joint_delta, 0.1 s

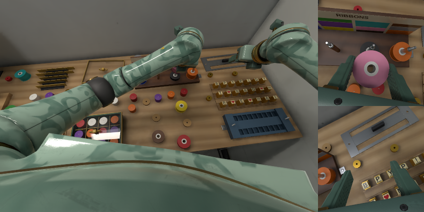R joints 58 52 -56 109 70 -90 -104, 563 -273 176, 57 1 -82, 1 -100 0, 65. L joints 54 0 -59 91 60 -127 -71, 525 -19 149, 50 4 -87, 9 -100 0, 54. Torso joints 354. Base. Camera 122 8 568, 43 6 -90, 14 -99 0

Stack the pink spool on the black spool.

R500500500499500500500500 L508501499484495520486494 B500500500
